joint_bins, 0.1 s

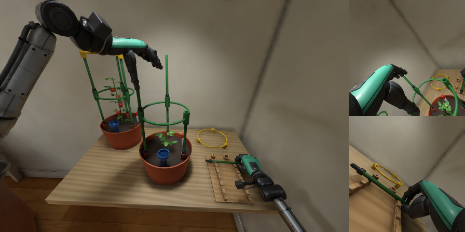R joints 8 25 4 89 11 -13 15, 611 -390 29, 62 -8 -78, 77 -9 63, 6, tips 15 36 125, 24 58 125, 7 57 126, -10 40 63, -21 39 57. L joints 85 29 -33 96 67 -75 7, 593 46 492, 34 -33 -88, -63 62 -47, 95, tips 15 9 124, 21 -101 126, 4 -102 125, -13 -103 122, -28 -101 104. Torso joints 200. Base. Head -4 19. Camera 175 -7 573, 87 -7 -49, -7 -100 1

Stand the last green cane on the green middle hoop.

128 128 128 128 128 128 128 0 128 128 128 128 128 128 128 128 128 128 128 128 128 128 128 128 128 128 128 128 128 128 252 128 128 128 128 128 128 128 128 128 128 128 128 128 128 128 128 128 128 128 128 128
